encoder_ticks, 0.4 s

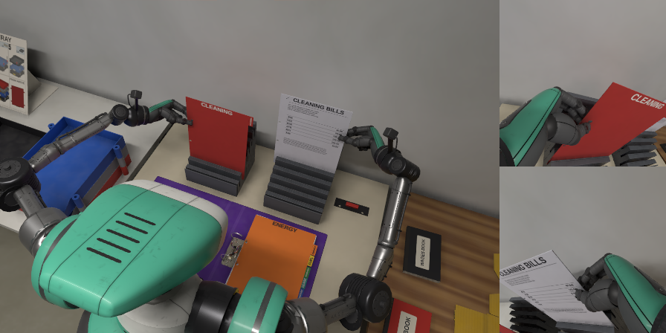R joints 63 42 -18 74 90 -63 35, 678 -254 314, 11 90 -42, 99 -13 -2, 0, tips 14 41 123, 22 52 125, 5 52 125, -11 43 56, -20 38 55. L joints 93 71 -87 91 138 -29 20, 622 226 250, 8 -90 -43, -99 -10 3, 0, tips 16 -42 123, 26 -52 125, 6 -52 124, -9 -41 57, -20 -37 56. Torso joints 202. Base. Camera -153 -252 1137, 59 20 -78, 35 -94 2
2765,2530,1842,2885,3075,1328,2442,0,14,41,123,22,52,125,5,52,125,-11,43,56,-20,38,55,3110,2850,1059,3089,3622,1717,2273,0,16,-42,123,26,-52,125,6,-52,124,-9,-41,57,-20,-37,56,202,0,0,2048

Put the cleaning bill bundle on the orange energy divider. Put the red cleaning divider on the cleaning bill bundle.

2808,2528,1863,2842,3102,1297,2442,0,19,70,109,20,36,118,5,38,117,-11,44,55,-20,38,55,3103,2860,1106,3061,3676,1675,2253,0,19,-70,109,21,-38,118,5,-41,117,-10,-41,58,-19,-37,56,202,0,0,2048
